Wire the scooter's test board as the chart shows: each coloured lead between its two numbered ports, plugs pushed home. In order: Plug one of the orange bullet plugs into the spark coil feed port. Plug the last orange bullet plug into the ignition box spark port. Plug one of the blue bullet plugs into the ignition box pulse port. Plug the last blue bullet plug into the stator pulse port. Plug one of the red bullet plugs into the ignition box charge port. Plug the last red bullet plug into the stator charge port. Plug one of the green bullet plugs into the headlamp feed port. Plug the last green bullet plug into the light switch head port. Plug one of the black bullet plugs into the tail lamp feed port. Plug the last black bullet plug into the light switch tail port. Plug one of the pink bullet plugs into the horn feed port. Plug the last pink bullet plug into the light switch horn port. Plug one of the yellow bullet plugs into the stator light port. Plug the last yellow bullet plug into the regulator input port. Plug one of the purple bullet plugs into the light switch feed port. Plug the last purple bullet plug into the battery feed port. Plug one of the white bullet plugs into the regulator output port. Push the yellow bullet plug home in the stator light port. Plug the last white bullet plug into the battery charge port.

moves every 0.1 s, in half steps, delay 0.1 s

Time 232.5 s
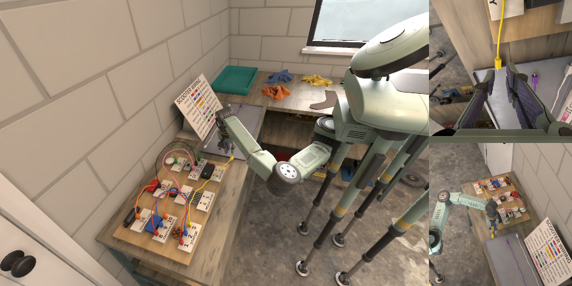C540 R511678453510598517414500551020e549634366

hold
hold
hold
hold
R502498499503500503500
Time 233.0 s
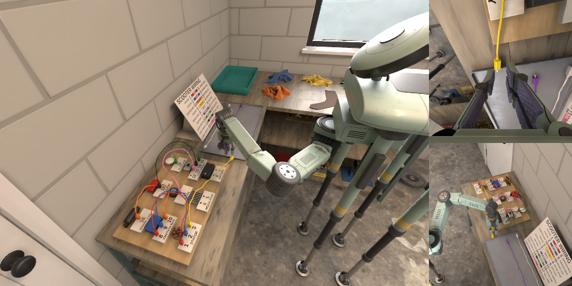C540 R511678454510598517414500552020e549634366

R503496497507502506500
R506492493510504509500
R510490492513504512500
R508490493512504510500
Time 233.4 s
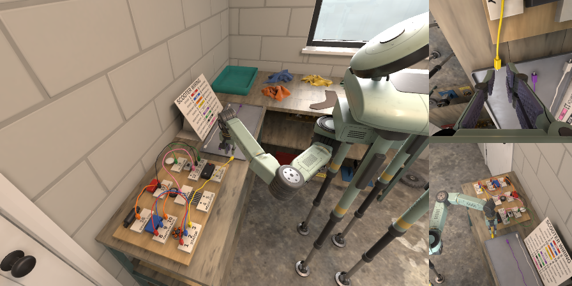C540 R512677453504597524416491553020e553636361

R506492493509502507500
R503496497
R502498499501500502500
R500500500
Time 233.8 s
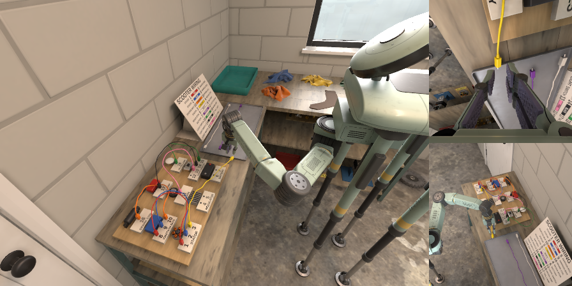C540 R513676452501596527417486553020e555638359

hold
R500502500499500498503
R498506501496500495500
R496512501491500488500
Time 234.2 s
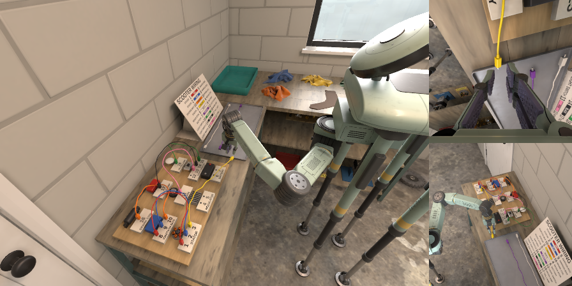C540 R513676452502596527416487553023e555638359

R495520504484498480500
R493526505480496475500
R491528505479496472500
R491528505477496472500
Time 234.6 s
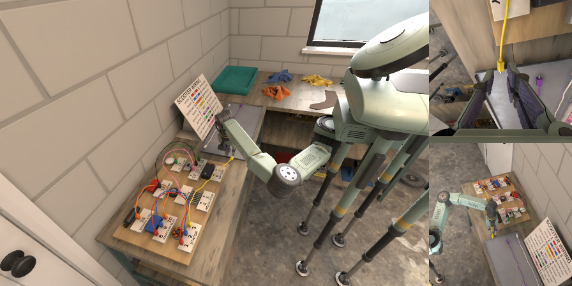C540 R511681453518597514415508552023e547635368

R493528505479498473500
R494528502481498477500e470492545
R497530499488498485500e484486527
R500526496e495488510
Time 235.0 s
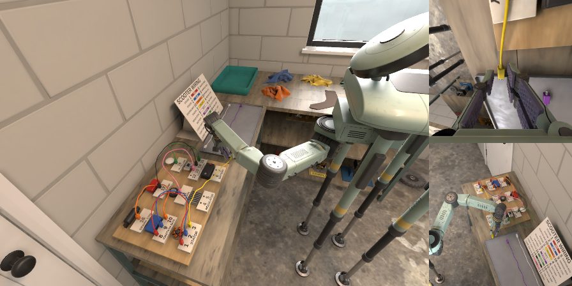C540 R510687453534594503417528548023e541633377

R502520495e503496497
R502512495500500500500
R501506497
hold
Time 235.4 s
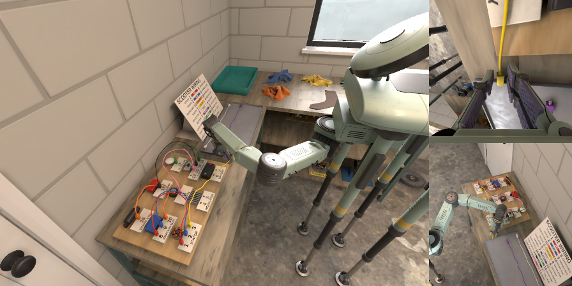C540 R511690452534594502417529548023e541633376

R500500500500500500484
hold
hold
hold
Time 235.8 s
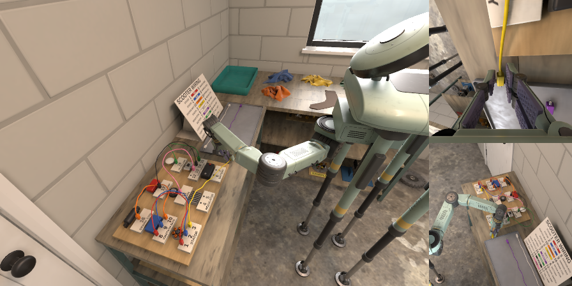C540 R511690452534594502417529548013e541633376

hold
hold
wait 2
R499488496499502503500
R497470493500504504500
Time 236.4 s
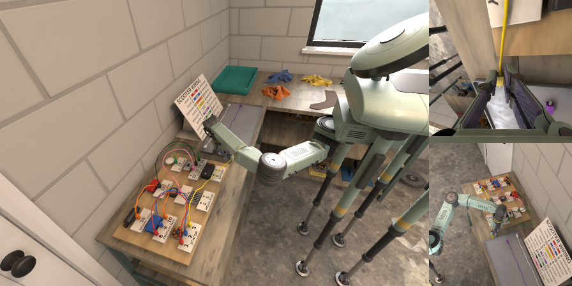C540 R511690452534594502417529548012e541633376

R495446487500510511500
R492430484500516517500
R491420482498522524500
R493416481497526527500
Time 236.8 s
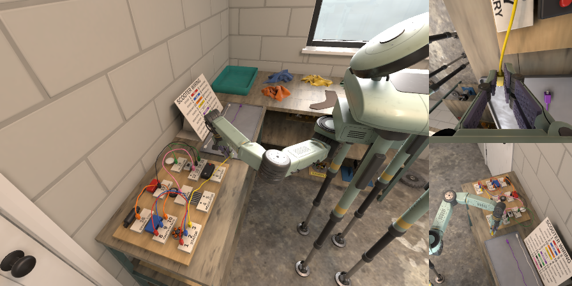C540 R509678449525597500419521555012e545624375

R494416479498526529500
R492418479500526528500e531462480
R492418478498528530500e532468477
R491420476498528529500
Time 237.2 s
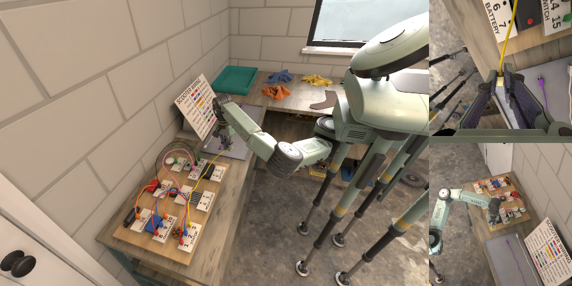C540 R508661445504600496428506570012e551615371

R491424471498526529500
R489430466498526529500
R486436456498528530500
R481444449498528529500
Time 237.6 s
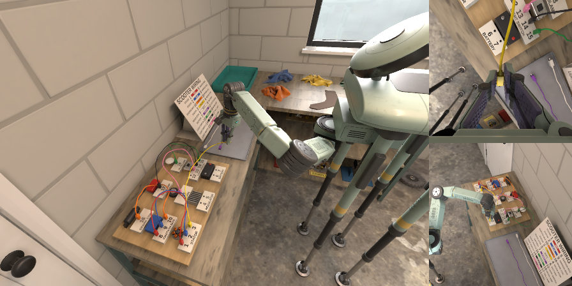C540 R506646439482598496444493582012e560611364

R478454440500526528500
R478464434498526529500
R475476428498528530500
R475484426498528530500
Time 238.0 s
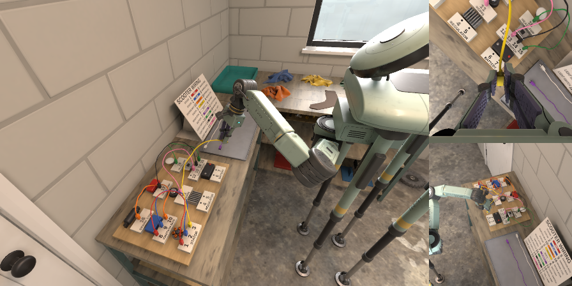C540 R502636426462592500463484592012e570616353

R474492424498526530500
R473496422498526530500
R473500421498528530500
R473502422498528530500
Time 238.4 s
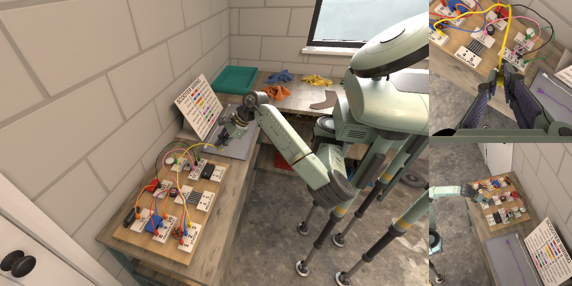C540 R497635412445583507483480596012e580626345

R473506422498526530500
R474512424498526529500
R475522426498528529500
R476532430498528530500
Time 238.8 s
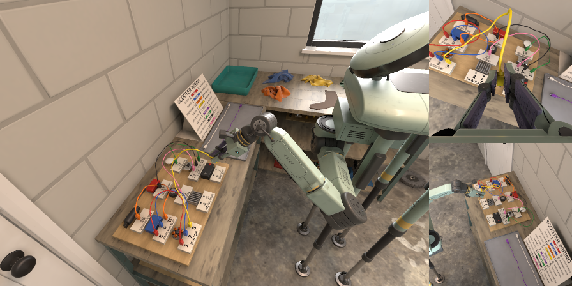C540 R491636395431569520509480598012e593650337

R480546439500528530500
R485560448498528530500
R489570466498526530500
R494578479498526530500
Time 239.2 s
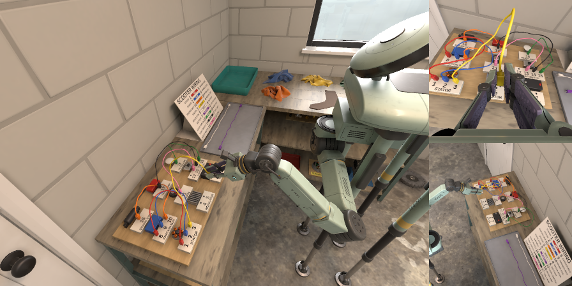C540 R487645384424556533530484594012e600668338

R496586489498526530500
R493584494499524526500
R483586500499522522500
R474580503499516515500
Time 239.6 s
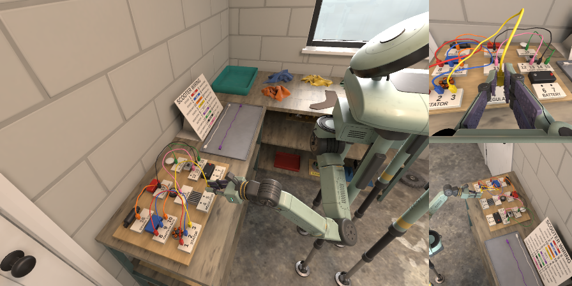C540 R486664380421538548550494586012e607697350

R465562509498508507500
R460544508
R464524507498500501500
R476512505
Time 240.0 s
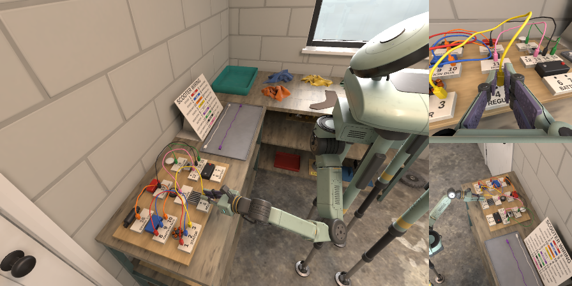C540 R478676382422534553555497583012e603701354

R488502502
R496500500
hold
hold
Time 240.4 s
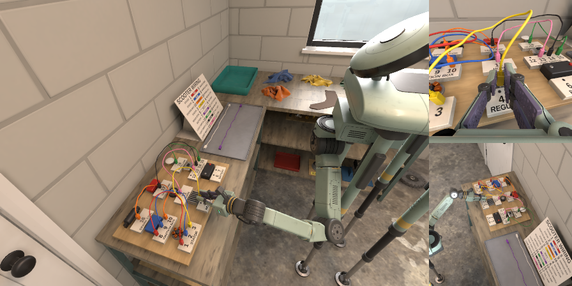C540 R476676382422534553555498583012e602701354

hold
R502508499
R504516499
R504520499
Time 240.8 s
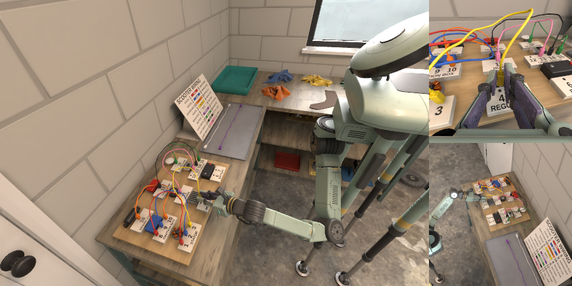C540 R476678382422534553555498583012e602702354

R502520499502500499500
R500522500
R500526500
R500528500
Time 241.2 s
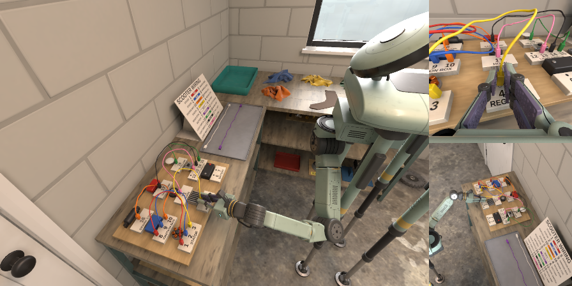C540 R477681382421532553555497584012e604705356

R498530501
R496528501
R499518503
R499508503
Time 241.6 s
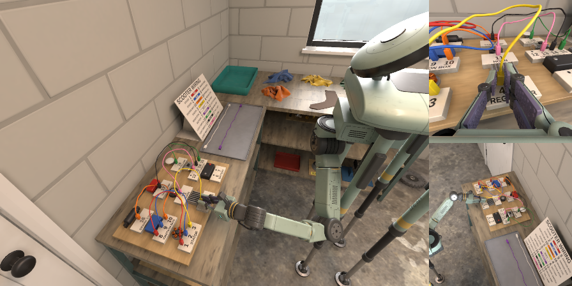C540 R477683382421531553555498583012e604706357

R499498503
R499496503
hold
hold
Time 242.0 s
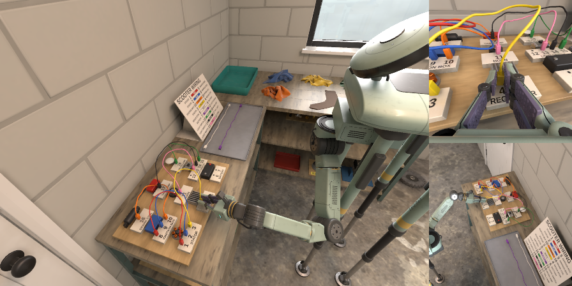C540 R477683382422534553555497583012e604705356

R501496502501500502500
hold
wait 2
R500498500501500502510
R500500500501500502508
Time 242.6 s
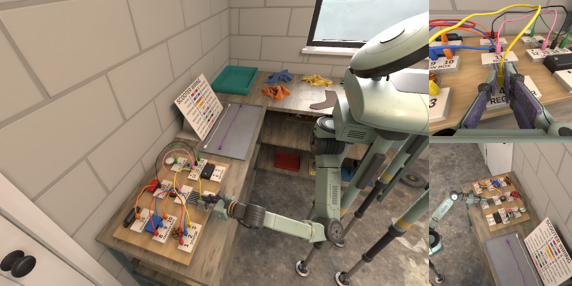C540 R477683382422534552555497584012e604705356

hold
hold
hold
hold
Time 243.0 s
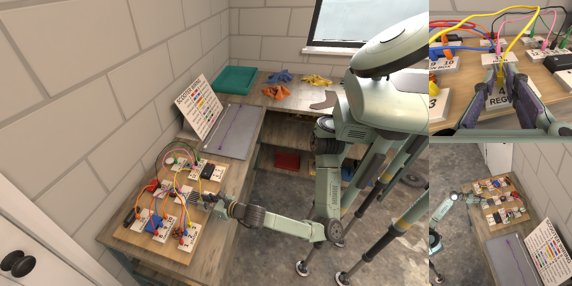C540 R477683382422533552555498584020e604705357

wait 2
R512496491
R525488482
R543470473
R553454470
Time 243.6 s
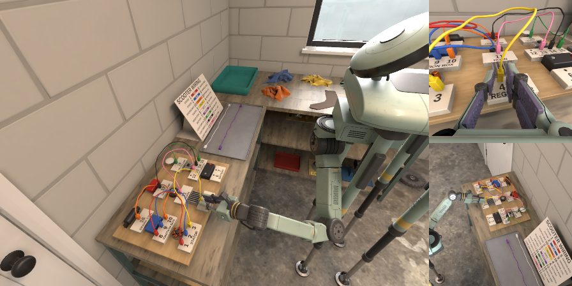C540 R481680379421533552555498584020e607705356

R550432479497504497500
R538414494490508495500
R524402512481514494500
R512402526476516492500
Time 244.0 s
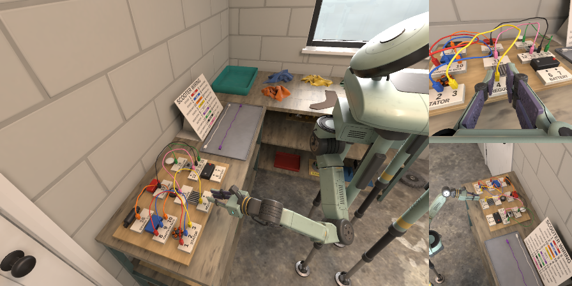C540 R489666376424537553557501582020e609699351

R504408539471520490500
R503416548469522490500
R506426562468522488500
R507442572468520488500
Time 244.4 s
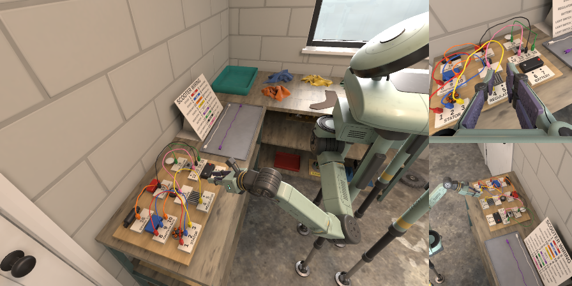C540 R491646387437556553571514570020e597669339

R508460585469520490500
R509474593469522490500
R508486597469522490500
R510492601466522489500
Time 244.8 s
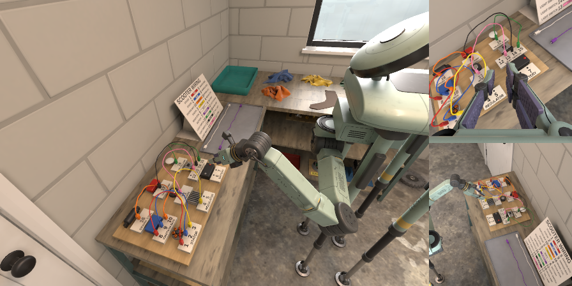C540 R492640405449572547581522554020e585650340

R509498599466520489500
R510500601468522488500
R509502599469522490500
R509502599468522488500
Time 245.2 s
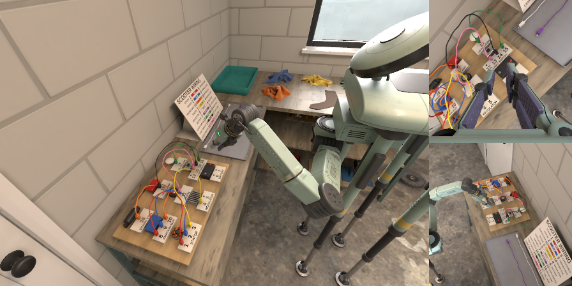C540 R494640423460584537589526537020e575637345

R509502599468520488500
R510506601468520488500
R510512596467522491500
R510518595469522490500
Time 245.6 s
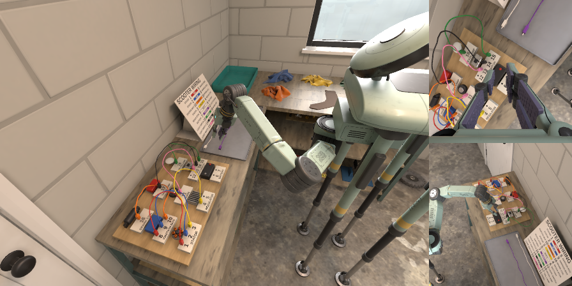C540 R496641446473595518596524515020e556619364

R509530593469522490500
R509542586468520488500
R508556580466522489500
R506564573469522490500
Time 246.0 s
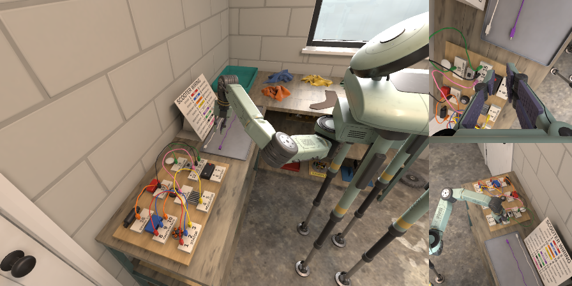C540 R498649464483598499598517495020e543612385

R505574564469522490500
R506578555469520490500
R506580551469520490500
R505580547471518491500
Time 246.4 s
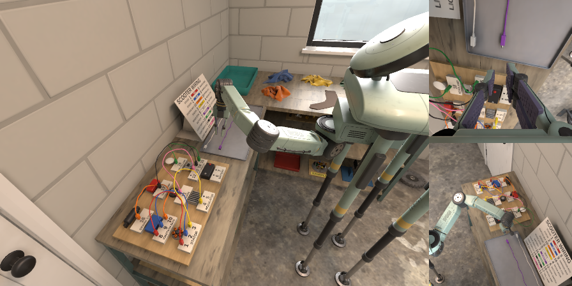C540 R499663475488597481598508479020e536613400

R503572542478514493500
R504558533486510497500
R502540523493506498500
R501526515
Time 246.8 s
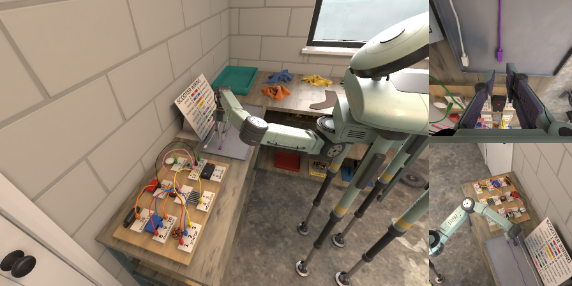C540 R500677483490594467595499470020e531618415

hold
hold
hold
R500512500
R500526500500498500500
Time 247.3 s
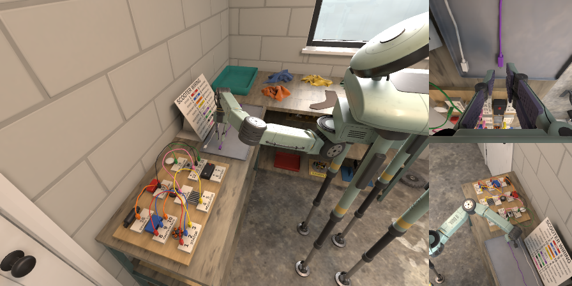C540 R499679484490594467595499469020e530620417

R502542499500496500500
R502546499501496502500
R502542499
R500532500
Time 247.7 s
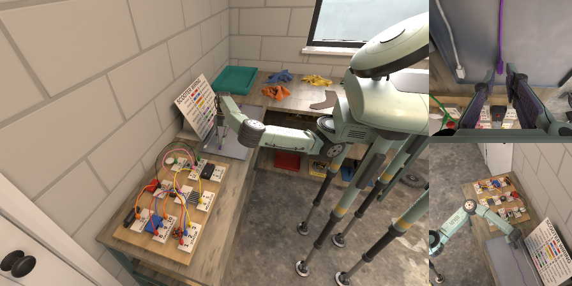C540 R500686484490594467596500471020e529623417

R500520500
R500512500
hold
hold
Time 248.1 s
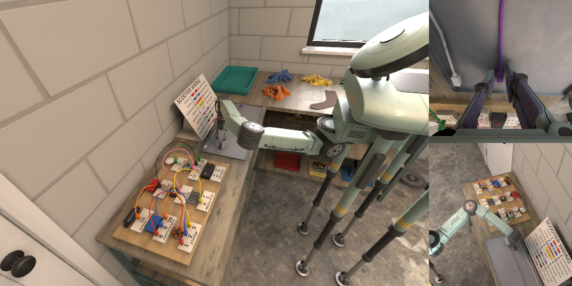C540 R500691484490594467596500471020e529625417

R500500500500500500487
hold
hold
hold
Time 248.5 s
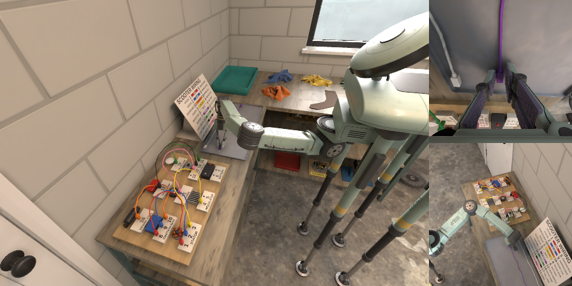C540 R500691484490594467596500471013e529625417

hold
hold
hold
hold
R499486498502498499500e500502494
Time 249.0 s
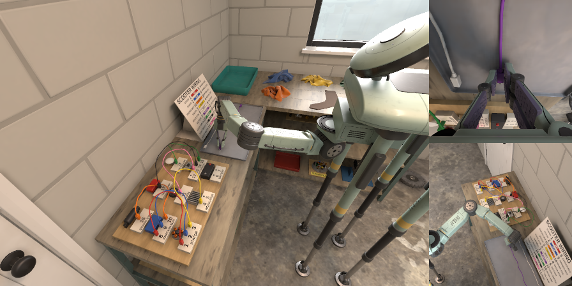C540 R500691484490594467596500471012e529625417

R499470498504498500500
R498446494512494504500
R496426489519490506500
R494414483526484507500
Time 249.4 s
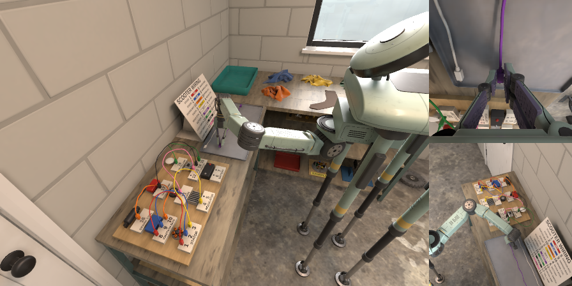C540 R499686484490595471596503473012e529624414

R492414479529482509500
R491414476531482510500
R488414473533482509500
R489416470533482509500
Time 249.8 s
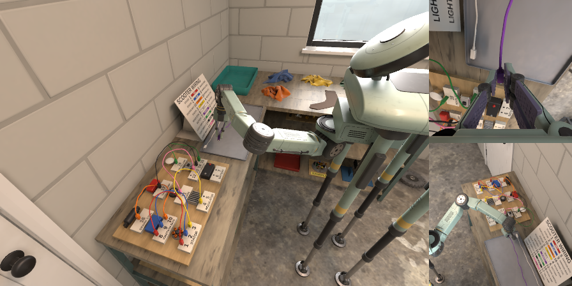C540 R498665479485599492598514489012e536616397

R488418468533480509500
R486422463533482509500
R481426456533482509500
R479434448533482509500
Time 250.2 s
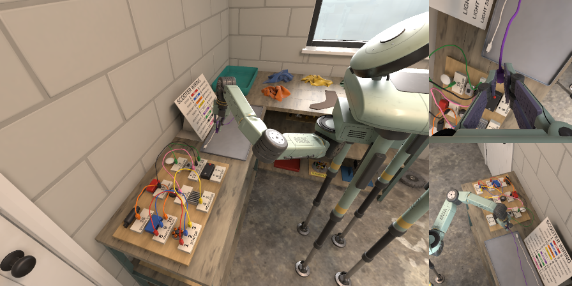C540 R495648472478597513597522506012e543615382

R476442441533480509500
R470452432533480509500
R466464425533482509500
R467478423533482509500
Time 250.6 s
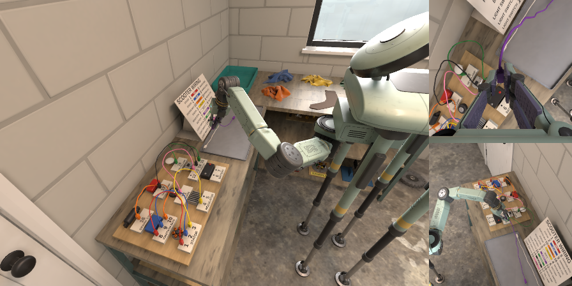C540 R490637459468589532594524525012e552621367

R466490421533482509500e543570433
R466502419534480511500
R464512420532480512500
R466526421531480510500
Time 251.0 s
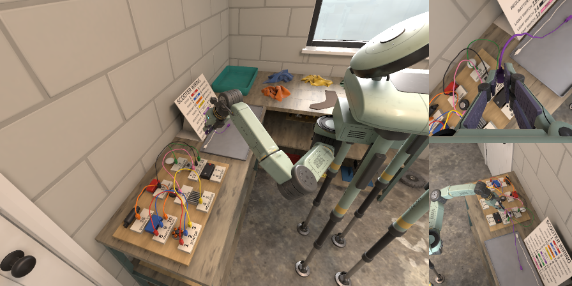C540 R483636442457577547587523543012e562636353

R469536428533482509500
R471552434534482511500
R475562439534482511500
R481572449533480509500
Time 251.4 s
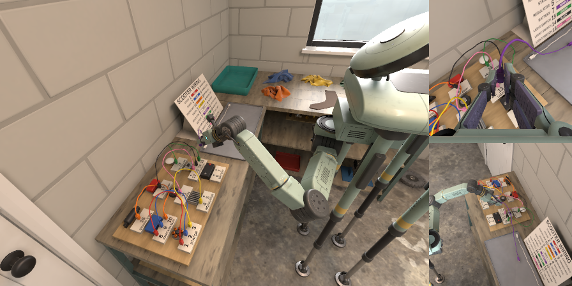C540 R477644428445561557579517559012e573658346

R485576459533480509500
R484584468531482510500
R482586475529484509500
R475584486524486506500
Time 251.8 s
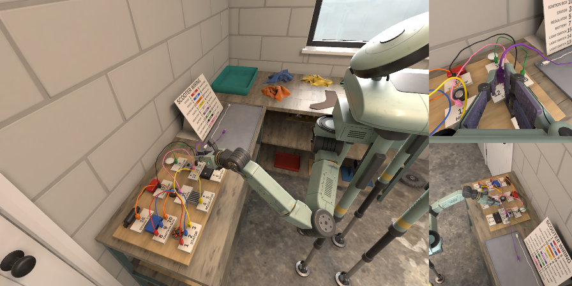C540 R473660419434543561570507571012e584683348

R470576494517490505500
R464564507
R463544516503498501500
R471524519
